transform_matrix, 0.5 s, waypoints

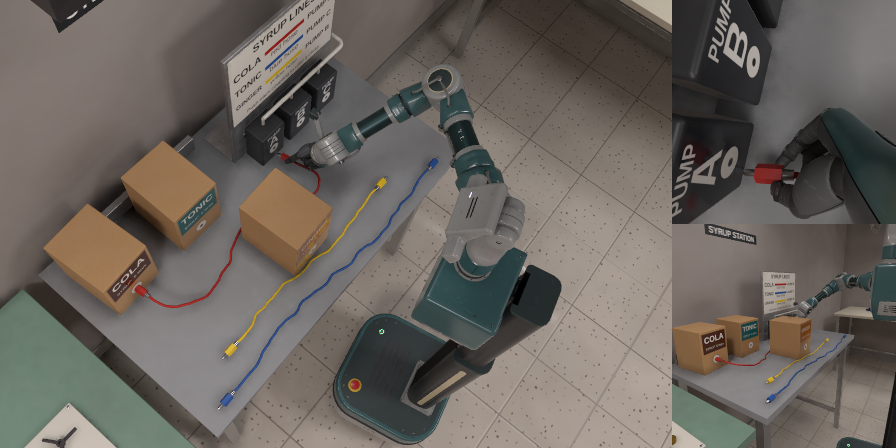R 601 -240 56, 68 39 -62, -16 -75 -65, 5, tips 11 33 124, 15 60 125, 6 45 62, -10 43 55, -22 42 50. Base. Camera 191 577 1665, 11 -40 -91, -88 -46 9
matrix: 0.718 -0.163 0.677 0.601 -0.539 -0.746 0.391 -0.240 0.442 -0.646 -0.623 0.056; gripper: 0.005; thumb: 0.011 0.033 0.124; index: 0.015 0.060 0.125; middle: 0.006 0.045 0.062; ring: -0.010 0.043 0.055; little: -0.022 0.042 0.050
base: 0.000 0.000 0.000

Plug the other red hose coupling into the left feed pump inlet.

matrix: 0.581 -0.315 0.751 0.604 -0.677 -0.699 0.230 -0.239 0.453 -0.642 -0.619 0.059; gripper: 0.000; thumb: 0.017 0.050 0.119; index: 0.019 0.044 0.120; middle: 0.006 0.045 0.063; ring: -0.011 0.043 0.056; little: -0.021 0.041 0.051
